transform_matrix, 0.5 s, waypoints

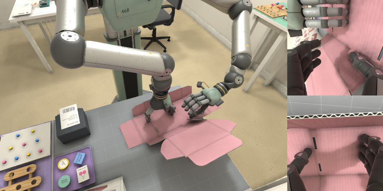R 485 -66 19, 0 1 -100, -1 100 1, 99, tips 0 -59 145, 23 58 147, 0 58 147, -23 59 146. L 563 48 68, 2 -90 -43, 10 43 -90, 59, tips 0 39 145, 23 -38 147, 0 -38 147, -23 -38 147. Base. Camera 847 -313 686, -58 27 -77, 45 89 -2
right matrix: -1.000 -0.014 0.003 0.485 -0.014 1.000 0.010 -0.066 -0.003 0.010 -1.000 0.019; gripper: 0.099; thumb: 0.000 -0.059 0.145; index: 0.023 0.058 0.147; middle: 0.000 0.058 0.147; ring: -0.023 0.059 0.146
left matrix: -0.995 0.096 0.023 0.563 0.021 0.433 -0.901 0.048 -0.096 -0.896 -0.433 0.068; gripper: 0.059; thumb: 0.000 0.039 0.145; index: 0.023 -0.038 0.147; middle: 0.000 -0.038 0.147; ring: -0.023 -0.038 0.147
base: 0.000 0.000 0.000

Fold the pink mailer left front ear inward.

right matrix: -1.000 -0.019 0.002 0.483 -0.019 1.000 -0.008 -0.067 -0.001 -0.008 -1.000 0.011; gripper: 0.084; thumb: 0.000 -0.052 0.146; index: 0.023 0.052 0.148; ring: -0.023 0.058 0.146
left matrix: -0.995 0.093 0.022 0.502 0.020 0.435 -0.900 0.113 -0.093 -0.896 -0.435 0.075; gripper: 0.060
base: 0.001 0.000 0.000
